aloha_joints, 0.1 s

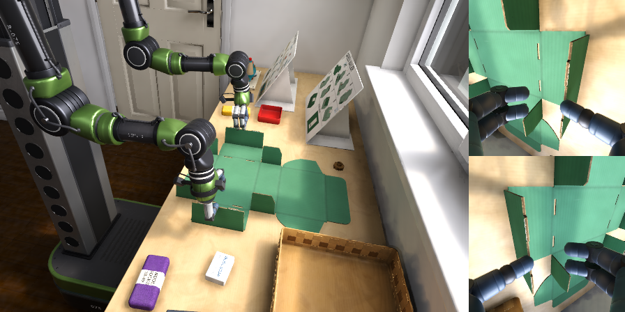R joints 3 1 94 -10 -84 -93, 509 -194 87, 15 49 -86, -10 87 48, 34, tips 0 -24 127, 12 28 131, -12 28 131. L joints 1 1 95 -11 -85 -90, 507 181 87, 16 -49 -86, 9 87 -48, 35, tips 0 24 127, 12 -28 130, -12 -28 130. Torso joints 680. Base. Camera 650 -796 698, -14 79 -60, 98 21 5
[0.017, 0.014, 1.649, -0.188, -1.482, -1.576, 0.27, 0.000, 0.024, 0.127, 0.012, -0.028, 0.130, -0.012, -0.028, 0.130, 0.055, 0.019, 1.643, -0.173, -1.470, -1.618, 0.27, 0.000, -0.024, 0.127, 0.012, 0.028, 0.131, -0.012, 0.028, 0.131, 0.680, 0.000, 0.000, 0.000]

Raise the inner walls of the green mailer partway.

[0.019, 0.015, 1.630, -0.177, -1.471, -1.573, 0.43, 0.000, 0.044, 0.134, 0.012, -0.029, 0.130, -0.012, -0.029, 0.130, 0.056, 0.020, 1.624, -0.164, -1.461, -1.615, 0.43, 0.000, -0.043, 0.134, 0.012, 0.028, 0.131, -0.012, 0.028, 0.131, 0.679, 0.000, 0.000, 0.000]
